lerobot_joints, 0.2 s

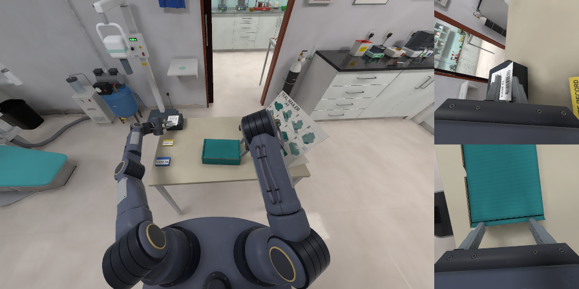R joints -22 71 -53 75 -119 -63 55, 579 -151 83, 2 38 -92, 100 -8 -1, 86. L joints 35 96 102 15 -55 59 -153, 781 326 94, 67 -61 -42, -55 -3 -84, 20. Torso joints 584. Base. Head 0 52. Camera 48 1 791, 62 0 -78, 0 -100 0
{"right_j1.pos": -22.5, "right_j2.pos": 70.5, "right_j3.pos": -53.2, "right_j4.pos": 74.8, "right_j5.pos": -118.9, "right_j6.pos": -63.4, "right_j7.pos": 55.2, "right_grip.pos": 78, "left_j1.pos": 34.6, "left_j2.pos": 95.9, "left_j3.pos": 101.5, "left_j4.pos": 15.3, "left_j5.pos": -54.9, "left_j6.pos": 59.1, "left_j7.pos": -153.1, "left_grip.pos": 19, "t1.pos": 584.1, "forward.pos": 0.0, "left.pos": 0.0, "turn_left.pos": 0.0, "pan.pos": -0.1, "tilt.pos": 51.6}

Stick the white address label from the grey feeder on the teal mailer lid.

{"right_j1.pos": -22.6, "right_j2.pos": 71.3, "right_j3.pos": -52.6, "right_j4.pos": 75.6, "right_j5.pos": -117.9, "right_j6.pos": -61.3, "right_j7.pos": 54.4, "right_grip.pos": 79, "left_j1.pos": 34.4, "left_j2.pos": 95.8, "left_j3.pos": 101.5, "left_j4.pos": 15.0, "left_j5.pos": -54.9, "left_j6.pos": 59.2, "left_j7.pos": -153.1, "left_grip.pos": 0, "t1.pos": 583.2, "forward.pos": 0.0, "left.pos": 0.1, "turn_left.pos": 0.0, "pan.pos": 0.0, "tilt.pos": 51.6}
